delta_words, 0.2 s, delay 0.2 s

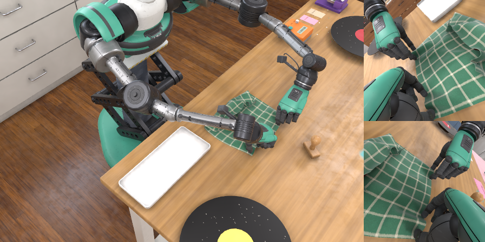R 242 958 695, 0 100 0, 77 1 64, 13, tips 15 28 124, 15 67 125, 6 43 74, -10 41 66, -21 39 59. L 351 959 815, 0 100 1, 61 0 79, 14, tips 15 -26 124, 15 -67 125, 6 -43 74, -10 -40 66, -21 -39 60. Base. Camera 1773, 0 77 64, 100 0 0

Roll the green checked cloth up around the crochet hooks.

R right 4 down 3 away 4 tipaway 0 close 10t500506500i501491500m500500500r500500500l500500500 L left 4 down 5 near 4 tipaway 0 close 9t500494500i500507501m500500500r500500499l500500500 B500500500
